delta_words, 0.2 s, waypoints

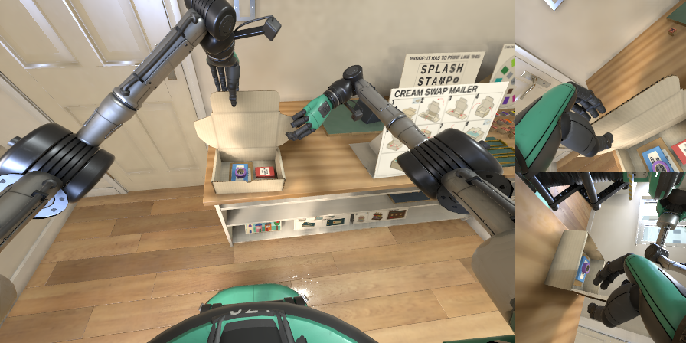R 121 364 472, -68 68 27, -37 0 -93, 30, tips 15 24 124, 23 69 126, 7 69 125, -10 40 66, -22 39 59. L -65 245 471, 0 100 0, 6 0 -100, 34, tips 15 -22 124, 21 -71 125, 4 -72 125, -12 -72 122, -27 -74 109. Base. Head -4 45. Camera 1311, 1 78 63, 100 -1 0

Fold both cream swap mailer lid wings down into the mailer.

R right 0 tipaway 0 close 14t500507500i500490499m500492500r500500500l500500500 L right 0 close 11t500493500i500508500m500507500r500508500l500509500 B500500500 E496501
